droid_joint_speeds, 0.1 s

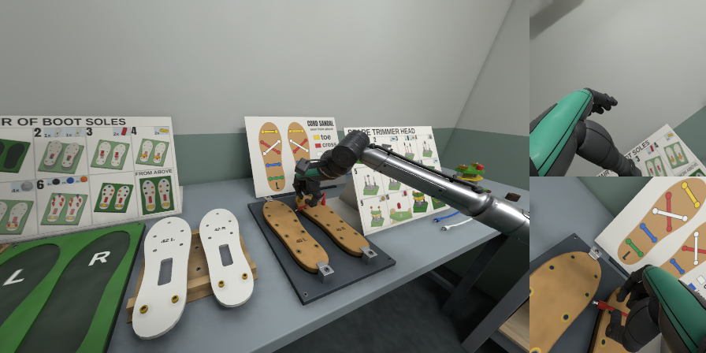R joints 106 51 -74 95 68 -70 25, 664 -201 55, 8 -7 -99, 95 31 5, 5, tips 18 31 105, 18 59 107, 6 43 73, -10 40 65, -21 39 59. L joints 149 65 -64 117 67 -85 48, 474 236 454, 76 1 -66, -65 0 -76, 96, tips 15 12 123, 21 -106 124, 4 -106 125, -13 -107 122, -28 -104 102. Torso joints 114. Base. Head -8 6. Camera 236 -13 327, 91 -14 -40, -13 -99 4

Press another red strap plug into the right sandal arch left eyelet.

[-0.22, 0.06, 0.17, -0.23, 0.56, 0.26, -0.45, 0.95, 0.000, -0.012, 0.016, 0.002, 0.027, 0.017, -0.002, 0.000, 0.012, 0.000, 0.000, 0.018, 0.000, 0.000, 0.000, 0.00, 0.00, 0.00, 0.00, 0.00, 0.00, 0.00, 0.00, 0.000, 0.000, 0.000, 0.000, 0.000, 0.000, 0.000, 0.000, 0.000, 0.000, 0.000, 0.000, 0.000, 0.000, 0.000, 0.000, 0.000, 0.000, 0.00, 0.00, 0.00]
